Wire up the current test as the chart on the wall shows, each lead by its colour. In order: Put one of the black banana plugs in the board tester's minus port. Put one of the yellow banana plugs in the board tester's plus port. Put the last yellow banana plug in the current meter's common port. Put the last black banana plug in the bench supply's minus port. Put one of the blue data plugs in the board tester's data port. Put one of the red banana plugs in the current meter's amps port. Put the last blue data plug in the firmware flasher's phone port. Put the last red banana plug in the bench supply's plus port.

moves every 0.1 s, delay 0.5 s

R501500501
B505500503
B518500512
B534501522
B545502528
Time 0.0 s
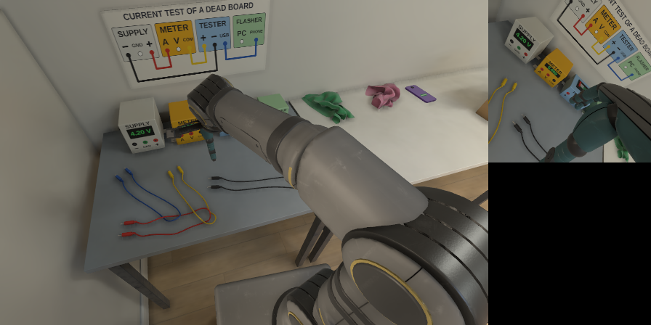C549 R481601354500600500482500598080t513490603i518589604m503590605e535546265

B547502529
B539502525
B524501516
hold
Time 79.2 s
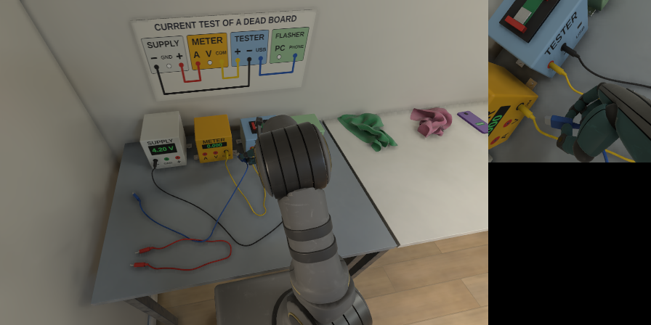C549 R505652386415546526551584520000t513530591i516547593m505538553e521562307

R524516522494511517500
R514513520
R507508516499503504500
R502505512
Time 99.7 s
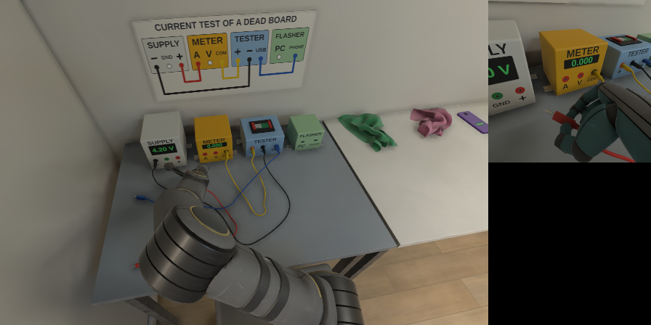C549 R459658374448578534567514573000t515529590i516547591m506538552e484571278

R505510521498514500500t503519488i504482486e505518530
R503507518t503517490i504483488e506513524
R501505515t502513493i503487491m500500499e506508517
R500502510t502509496i502491495
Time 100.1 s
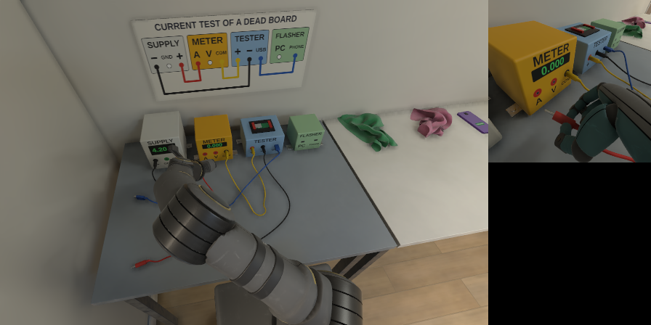C549 R465661383467581548592516536000t515530590i516547591m506538552e485576290

R500500506500500501500
hold
hold
Ri498490493m500500501
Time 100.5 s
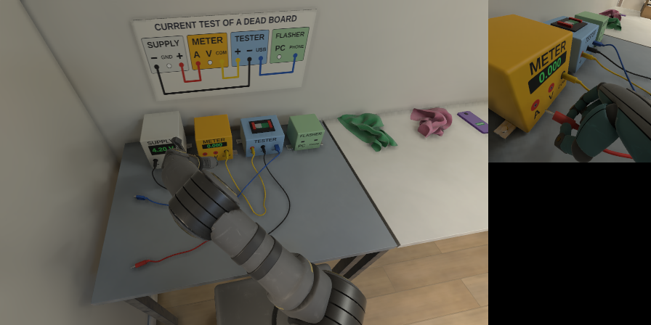C549 R467664390473582550595517524001t515529590i516547591m506538552e487581299

hold
R501500500
hold
R502500500
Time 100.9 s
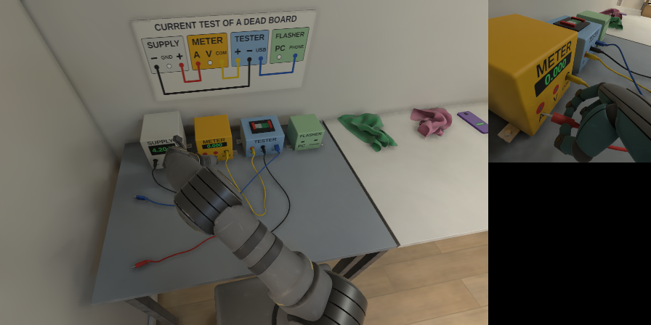C549 R466664391472582550595518524001t515529590i519547591m506538551e487581301

hold
hold
hold
R501500500498503499500t504510495
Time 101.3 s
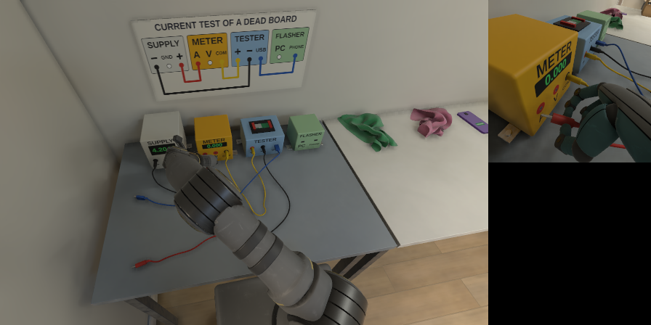C549 R466664391472582550595518524001t514529590i520546591m506538552e487581301

R501500500496507499500
R500500501494510499500e506510515
R500501500493513499500
R500500501492514499500e509517522
R500500501492514499500
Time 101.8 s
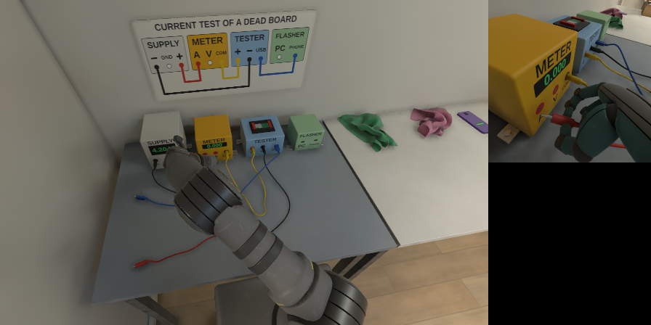C549 R467664391473582550596517524001t514529590i520547591m506538552e488582301

R501500501492513499500e508521521
R501500501493511499500
Rt505510495i498489493
R501500500498504500500
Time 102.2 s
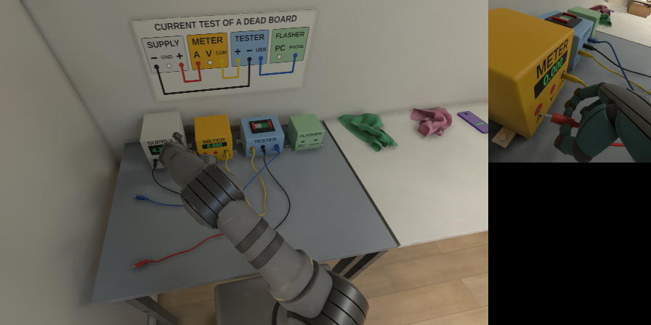C549 R467664391480586547598517510001t515529590i520547591m506538552e489586306

hold
Ri501492495
hold
hold
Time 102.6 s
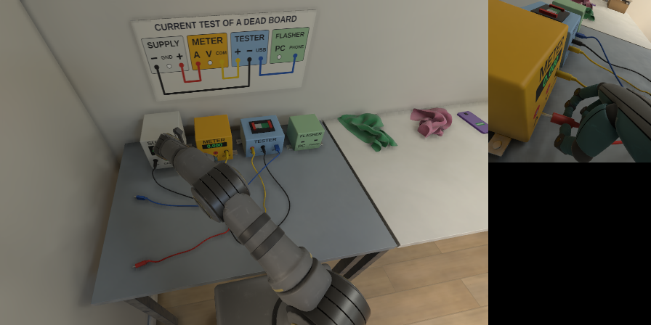C549 R467665391487590542599516496001t515528590i519547591m506538552e491592311

R501499500500496500500
R502499500500493500500e505488499
R502499500501488500500t499509496
R502499500501486500500e511480500
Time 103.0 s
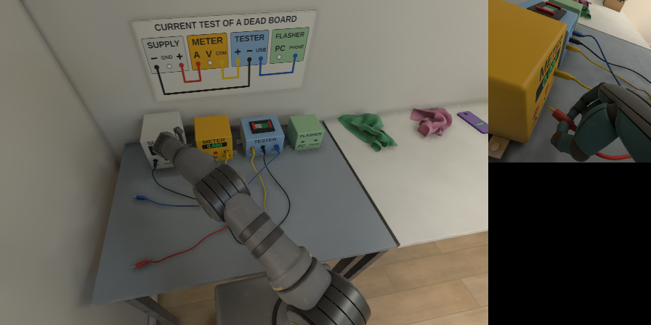C549 R467665391488590542598516494001t519528590i515547591m506538552e491593312

R501499500501484500500
R500498500501484501500
R500498500501484501500
R501498500501484501500
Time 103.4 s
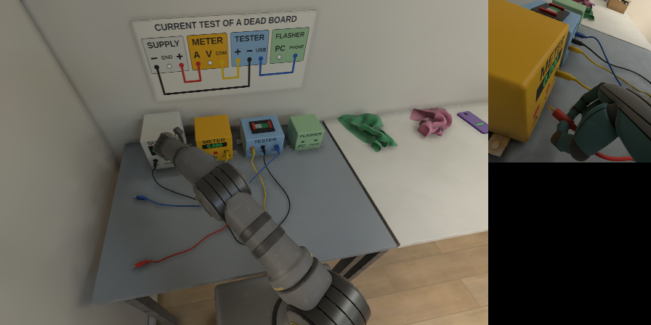C549 R467665391486590541599516499001t519529590i515547591m506538552e492592312

R501499500501485500500
R502499500501487500500
hold
R501499501
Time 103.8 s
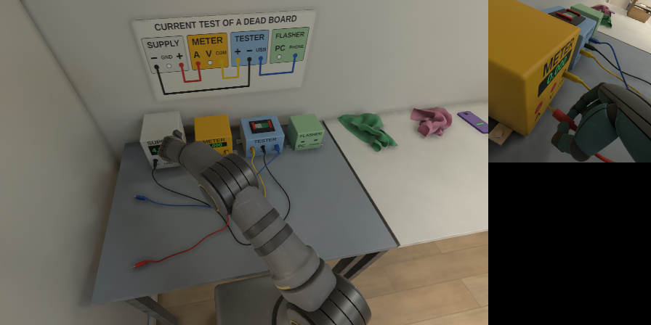C549 R467664391477589539597517518001t519529590i515547591m506538552e495583311

hold
hold
R501500500t499509496i502491495
hold
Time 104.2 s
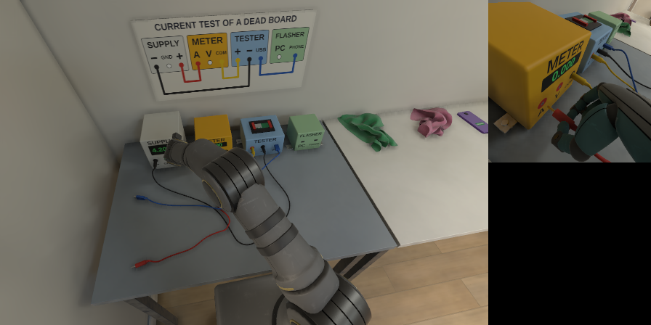C549 R467664391472589536593516533001t519529590i515547591m506538552e497579309

R501500500501499500500
R501500501502499501500t499509496i501490494
R500499502503499501500
R500499503502499501500
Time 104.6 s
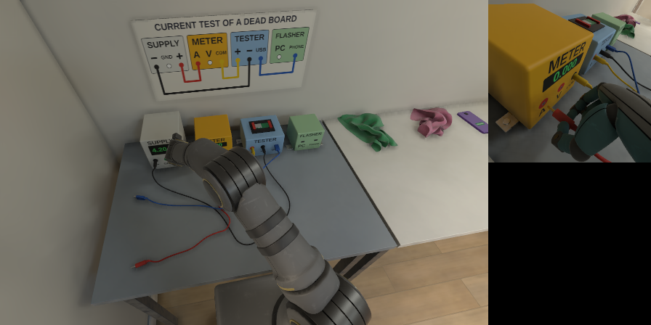C549 R466664391471589536593516534001t518529590i516547591m506538552e497579309

R500499503
R500500504
R500500505
R500500505
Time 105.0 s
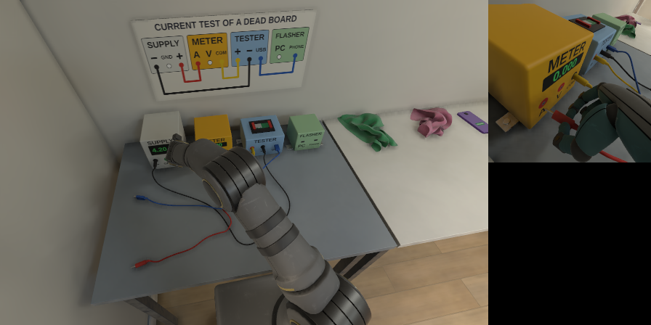C549 R466664391471588537592516535001t516529590i515547591m506538552e497579309

R500499504
hold
hold
Rt502512494i503488492
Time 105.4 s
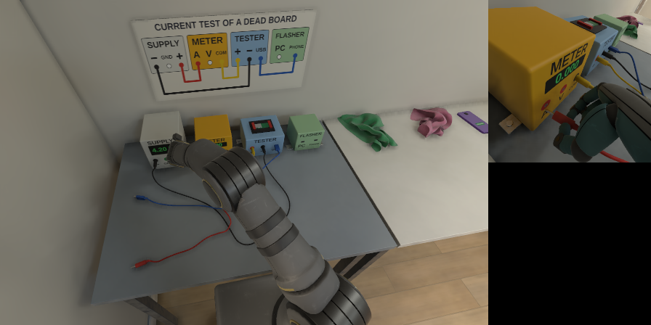C549 R466664392470588538592516536001t516529590i516547591m506538552e497579309

Rt502514493i503486491
Rt502516491i504484489
Rt502519489i504482486
R501500499t503521487i505481485
